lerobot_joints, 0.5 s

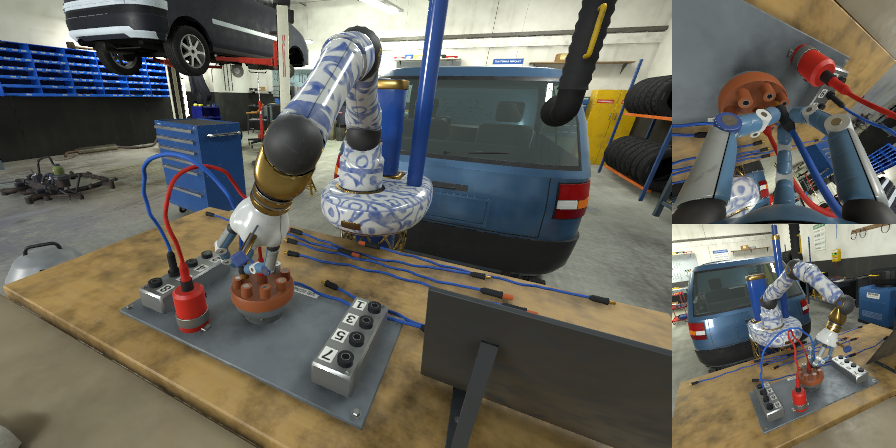R joints -16 52 -10 69 -22 72 119, 608 -15 155, -10 -50 -86, -15 -85 51, 12, tips 0 -14 145, 12 9 145, -12 7 144. Torso joints 585. Base. Camera 965 318 432, -84 -37 -39, -42 91 3
{"j1.pos": -16.1, "j2.pos": 52.0, "j3.pos": -9.5, "j4.pos": 68.9, "j5.pos": -21.8, "j6.pos": 72.5, "j7.pos": 118.5, "grip.pos": 9, "thumb_x.pos": 0.0, "thumb_y.pos": -13.7, "thumb_z.pos": 144.6, "index_x.pos": 12.2, "index_y.pos": 8.8, "index_z.pos": 145.2, "middle_x.pos": -11.5, "middle_y.pos": 7.4, "middle_z.pos": 144.2, "t1.pos": 584.9, "forward.pos": 0.0, "left.pos": 0.0, "turn_left.pos": 0.0}

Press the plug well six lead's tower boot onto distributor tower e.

{"j1.pos": -15.7, "j2.pos": 51.8, "j3.pos": -9.2, "j4.pos": 71.2, "j5.pos": -21.1, "j6.pos": 69.0, "j7.pos": 119.2, "grip.pos": 0, "thumb_x.pos": 0.0, "thumb_y.pos": -10.3, "thumb_z.pos": 142.6, "index_x.pos": -7.4, "index_y.pos": 4.5, "index_z.pos": 134.4, "middle_x.pos": 6.5, "middle_y.pos": 3.8, "middle_z.pos": 134.4, "t1.pos": 584.9, "forward.pos": 0.1, "left.pos": 0.0, "turn_left.pos": 0.0}
